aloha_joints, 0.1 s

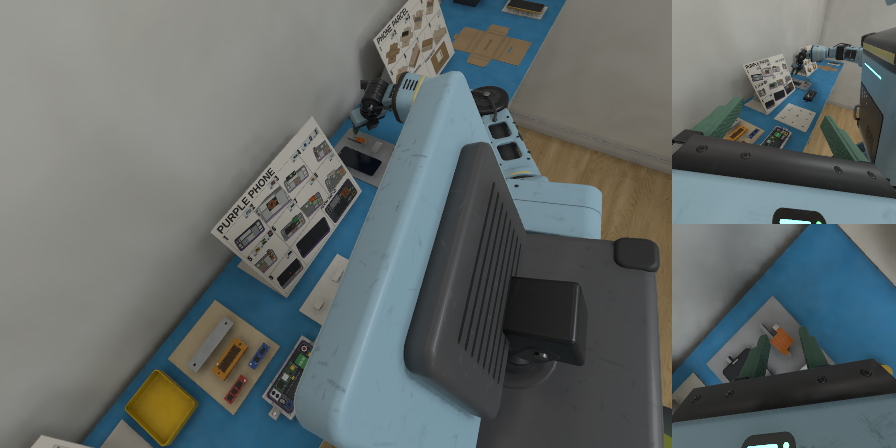R joints 98 73 -88 67 -103 58 41, 533 -676 902, 32 -24 -92, -67 -74 -4, 41. L joints 27 48 40 123 -50 86 -42, 341 329 1188, 29 -94 -16, -95 -26 -15, 110. Torso joints 448. Base. Camera 218 132 1760, 26 -43 -87, -92 -37 -10
[0.467, 0.832, 0.700, 2.144, -0.876, 1.502, -0.725, 1.00, 1.707, 1.279, -1.538, 1.167, -1.796, 1.013, 0.715, 0.38, 0.448, 0.000, 0.000, 0.000]

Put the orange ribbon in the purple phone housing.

[0.467, 0.831, 0.700, 2.144, -0.876, 1.502, -0.725, 1.00, 1.717, 1.239, -1.532, 1.113, -1.806, 1.088, 0.852, 0.38, 0.448, 0.000, 0.000, 0.000]
